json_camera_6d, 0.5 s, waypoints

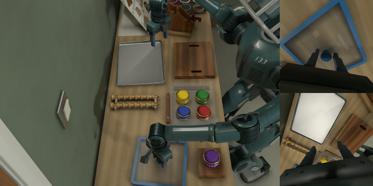R 92 -252 1475, 8 63 77, 74 -55 37, 70. L 83 277 1288, 9 62 78, -59 -60 55, 46. Base. Camera 1209, -8 -62 -78
{"right": {"position": [0.092, -0.252, 1.475], "rotation": [-0.663, -0.548, 0.510, 0.745, -0.553, 0.374], "gripper": 0.070}, "left": {"position": [0.083, 0.277, 1.288], "rotation": [-0.804, 0.505, -0.313, -0.588, -0.597, 0.546], "gripper": 0.046}, "base": [0.000, 0.000, 0.000]}

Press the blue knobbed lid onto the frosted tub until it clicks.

{"right": {"position": [0.092, -0.252, 1.475], "rotation": [-0.663, -0.548, 0.510, 0.745, -0.553, 0.374], "gripper": 0.070}, "left": {"position": [0.082, 0.279, 1.290], "rotation": [-0.804, 0.504, -0.315, -0.588, -0.597, 0.546], "gripper": 0.006}, "base": [0.000, 0.000, 0.000]}
